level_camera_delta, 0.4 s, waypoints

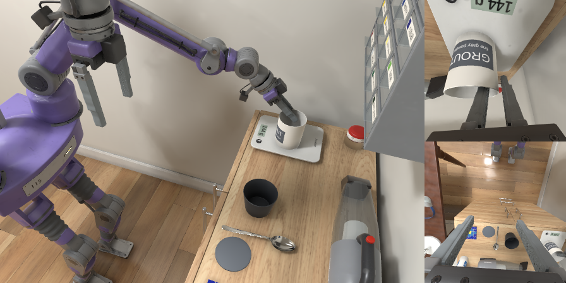R -179 349 447, 0 100 0, 34 0 94, 80. L 259 628 751, 67 73 -8, 9 2 100, 20. Camera 1527, 0 70 71, 100 0 0

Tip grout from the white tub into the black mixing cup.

L500500500500500500487
